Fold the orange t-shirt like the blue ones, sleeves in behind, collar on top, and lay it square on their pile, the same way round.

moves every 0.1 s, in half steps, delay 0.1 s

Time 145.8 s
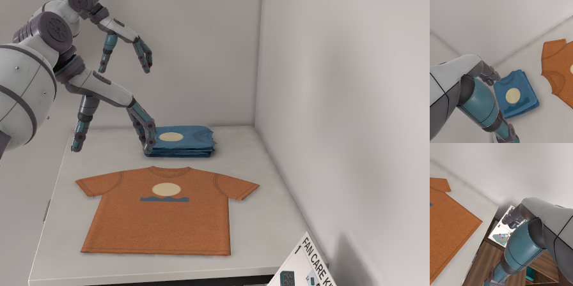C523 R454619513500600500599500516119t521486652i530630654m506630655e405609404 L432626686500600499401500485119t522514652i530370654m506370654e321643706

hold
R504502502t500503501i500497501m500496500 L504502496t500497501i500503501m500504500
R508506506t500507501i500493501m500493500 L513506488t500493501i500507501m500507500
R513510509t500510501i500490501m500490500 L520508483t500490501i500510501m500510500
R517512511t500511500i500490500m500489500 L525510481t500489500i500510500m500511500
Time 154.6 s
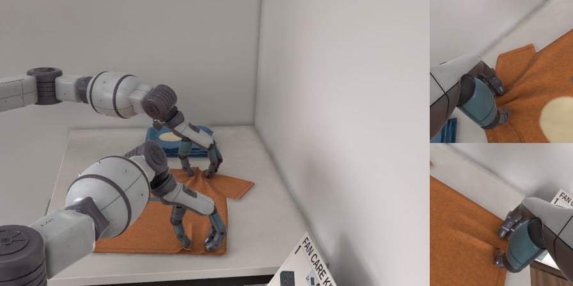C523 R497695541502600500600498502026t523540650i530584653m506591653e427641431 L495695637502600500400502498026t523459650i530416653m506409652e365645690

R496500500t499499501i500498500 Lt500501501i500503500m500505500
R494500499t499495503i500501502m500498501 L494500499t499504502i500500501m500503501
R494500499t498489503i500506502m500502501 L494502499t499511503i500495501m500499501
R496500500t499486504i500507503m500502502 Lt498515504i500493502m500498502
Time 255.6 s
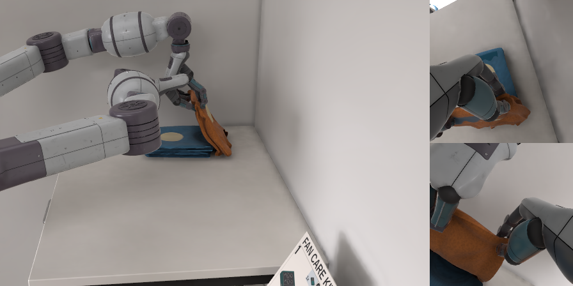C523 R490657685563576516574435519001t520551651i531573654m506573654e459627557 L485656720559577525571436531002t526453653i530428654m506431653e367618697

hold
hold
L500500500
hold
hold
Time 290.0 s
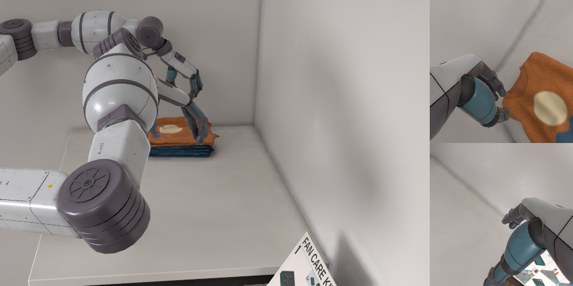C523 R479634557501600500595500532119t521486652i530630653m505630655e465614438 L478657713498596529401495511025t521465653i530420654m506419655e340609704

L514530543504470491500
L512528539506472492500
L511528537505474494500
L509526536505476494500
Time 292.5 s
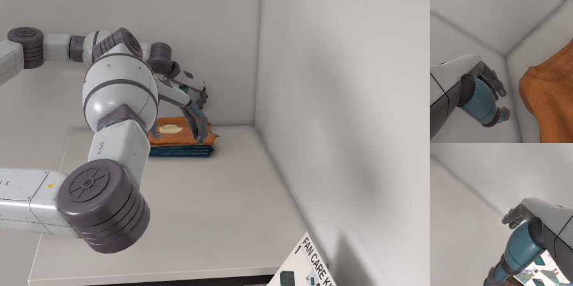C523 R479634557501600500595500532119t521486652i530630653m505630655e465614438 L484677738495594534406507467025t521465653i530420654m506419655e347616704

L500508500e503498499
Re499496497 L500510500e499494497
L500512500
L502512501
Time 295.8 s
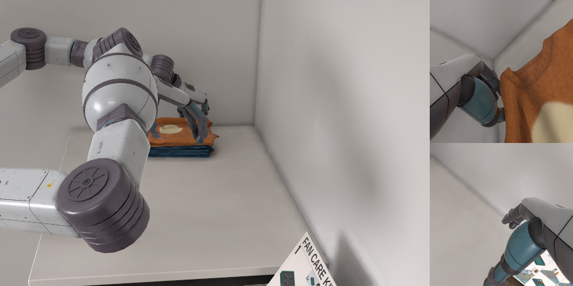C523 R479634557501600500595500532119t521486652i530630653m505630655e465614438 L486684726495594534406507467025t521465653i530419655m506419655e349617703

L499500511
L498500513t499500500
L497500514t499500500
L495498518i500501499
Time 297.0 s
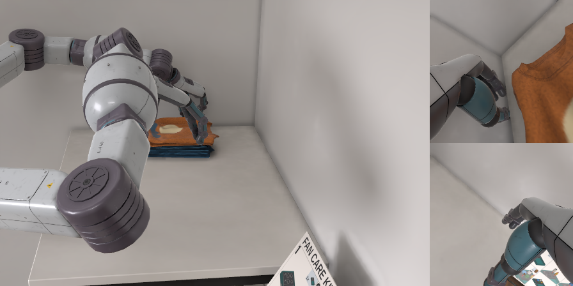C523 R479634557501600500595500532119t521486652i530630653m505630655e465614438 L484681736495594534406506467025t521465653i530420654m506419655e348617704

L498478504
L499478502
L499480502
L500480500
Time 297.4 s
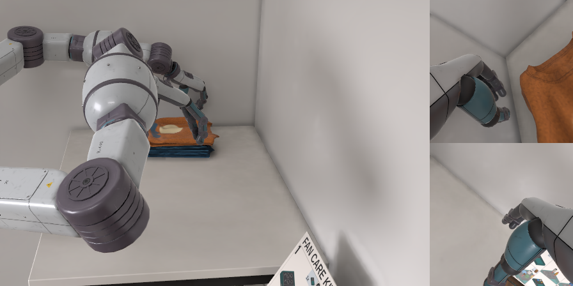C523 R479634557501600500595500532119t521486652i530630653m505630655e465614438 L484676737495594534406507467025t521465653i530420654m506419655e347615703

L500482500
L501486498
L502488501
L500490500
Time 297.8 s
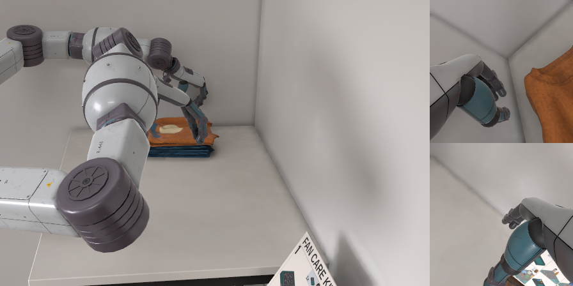C523 R479634557501600500595500532119t521486652i530630653m505630655e465613438 L484672737495594534406507467025t521465653i530420654m506419655e347614703

hold
hold
hold
L501496498t500502500i500498500m500499500
L500492496t500505500i500495500m500495500
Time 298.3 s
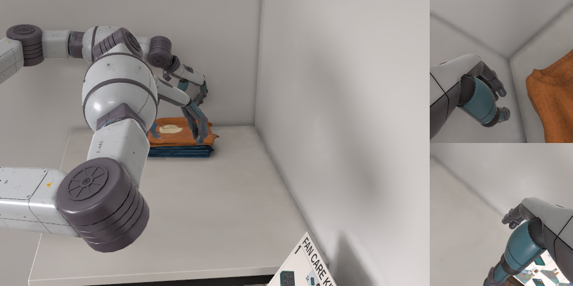C523 R479634557501600500595500532119t521486652i530630653m505630655e465613438 L484670737495594534406507467025t521465653i530420654m506419655e347614703

L501488494t500508500i500491500m500492500
L499488493498502499500t500510500i500490500m500490500
L499486493t500511500i500489500m500489500
L499484493497502501500t500512500i500489500m500489500e499488497
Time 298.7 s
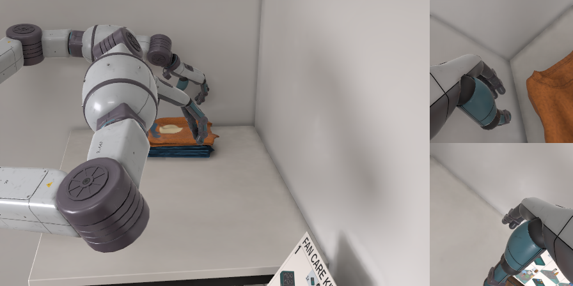C523 R479634557501600500595500532119t521486652i530630653m505630655e465613438 L484668736495594533406507467040t521472653i530411654m506411655e347613703

L501482489496502500500t500512500i500489500m500489500
L500478487496502500500t500512500i500489500m500489500
L497476483496502500500t500511500i500489500m500489500
L496474480496502500500t500511500i500489500m500489500
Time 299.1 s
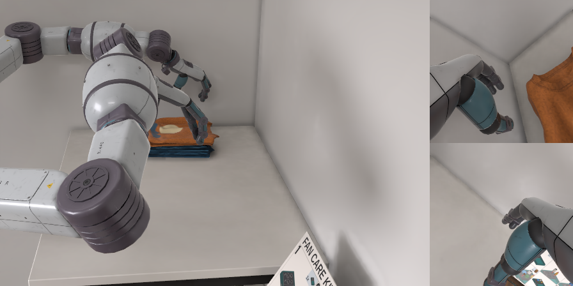C523 R479634557501600500595500532119t521486652i530630653m505630655e465614438 L484665734496595531405506469069t521487653i530397654m506397655e346611703

L498472477496502500500t500511500i500489500m500489500
L498468472494504499500t500511500i500489500m500489500
L497466467494504499500t500511500i500489500m500489500
L494466463493504501500t500511499i500491500m500489499e492484498
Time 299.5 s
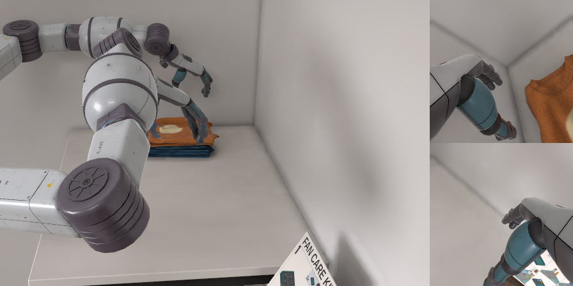C523 R479634557501600500595500532119t521486652i530630653m505630655e465614438 L483659729497596528405505470097t521501654i530383655m506383655e345610703

R500500500 L494466459491504500500t501509498m500490499e495482497
L495462453491504500500i500495499e495484497
L491464446491504500500m500497500e489488499
L491464442491504500500e493496501
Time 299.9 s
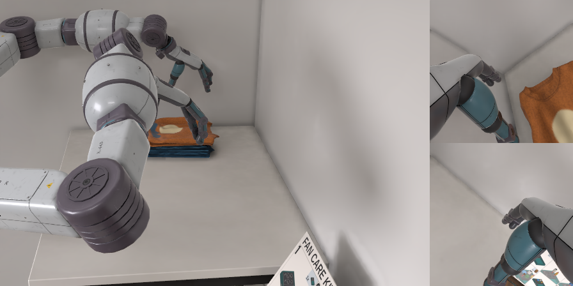C523 R479634557501600500595500532119t521486652i530630653m505630655e465614438 L482652720498597523404504473119t522512652i530373654m506371654e343607702

L489466436491504500500t500501500e494510504
L487468433491504500500
L487470428491504500500
L485470423488506501500
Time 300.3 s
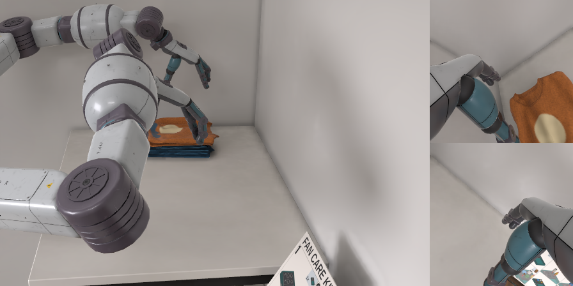C523 R479634557501600500595500532119t521486652i530630653m505630655e465614438 L480645707499598517403503476119t522514652i530370654m506370654e342607703

L485476419490506502500e499506502
L485476419491504500500e499506502
L485482419491504500500
L482480419491504500500
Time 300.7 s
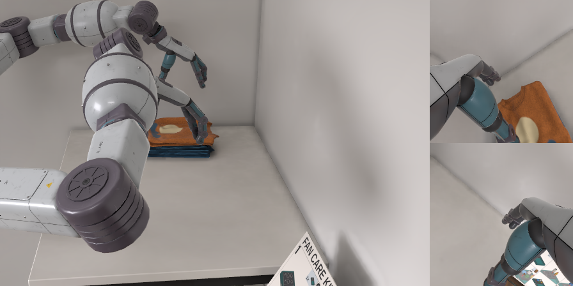C523 R479634557501600500595499532119t521486652i530630653m505630655e465614438 L477639690500599511402502479119t522514652i530370654m506370654e341608703

L482484419491504500500
L484486420491504500500
L486490426493504501500
L486492430493504501500e504488496
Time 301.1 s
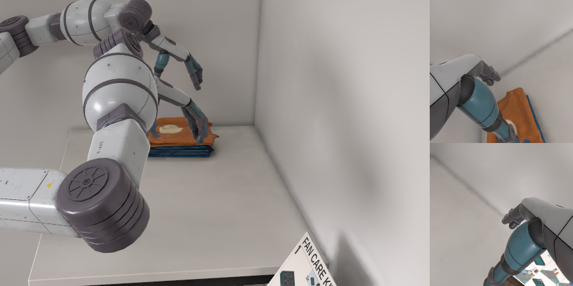C523 R479634557501600500595500532119t521486652i530630653m505630655e465614438 L474636673500600505402501481119t522514652i530370654m506370654e341607703

L488494436493504501500e504488496
L488494440
L489496445496502500500e512504499
L490496453e515516501
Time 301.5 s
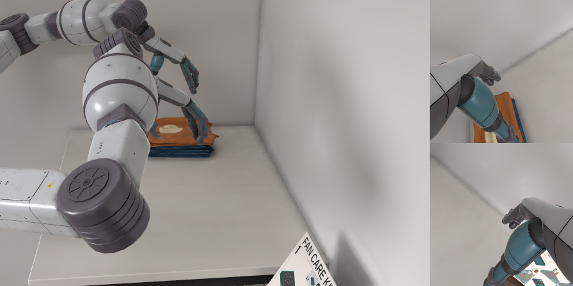C523 R479634557501600500595500532119t521486652i530630653m505630655e465614438 L471635659500600502401501484119t522514652i530370654m506370654e342605702

L491498460
L492500462
L492498467
L495498470
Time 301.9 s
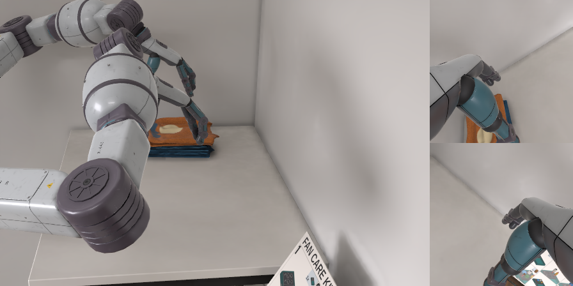C523 R480634557501600500595500532119t521486652i530630653m505630655e465614438 L469634650501600500401501484119t522514652i530370654m506370654e345606702

L495498475
L496500478
hold
hold
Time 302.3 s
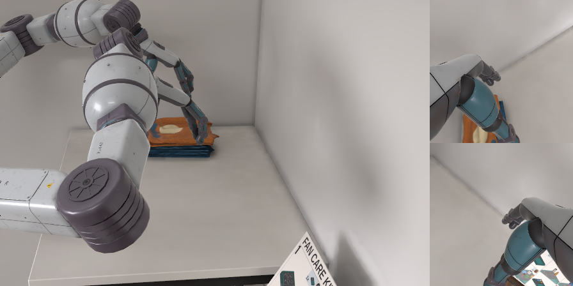C523 R479634557501600500595500532119t521486652i530630653m505630655e465614438 L468634644500600500401501484119t522514652i530370654m506370654e347606701

L500500500
hold
hold
hold
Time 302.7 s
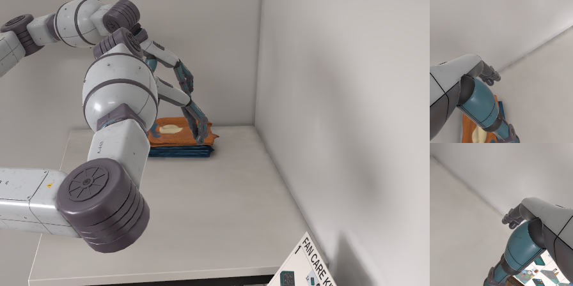C523 R479634557501600500595500532119t521486652i530630653m505630655e465614438 L468634644500600500401500484119t522514652i530370654m506370654e347605701

hold
hold
hold
hold
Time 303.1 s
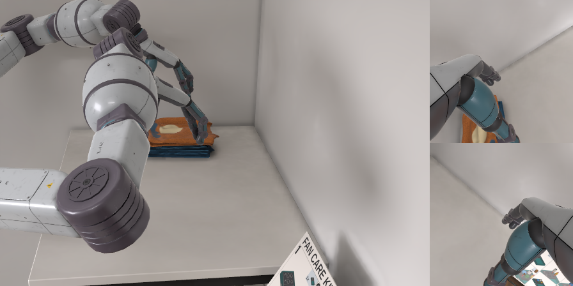C523 R479634557501600500595500532119t521486652i530630653m505630655e465614438 L468634644500600500401500484119t522514652i530370654m506370654e347605701

done
